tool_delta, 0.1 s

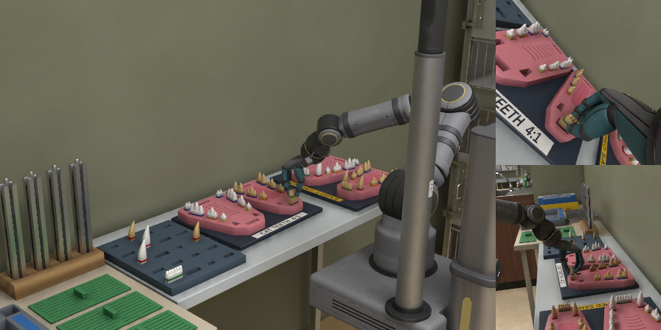R 122 736 1805, 3 100 1, -73 1 69, 8, tips 13 29 105, 18 49 105, 4 50 105. Base. Camera 1605, 0 34 94, 100 0 0

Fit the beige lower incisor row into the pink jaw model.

R500500507501500500492t501508498i499495498m500497499 B500500500
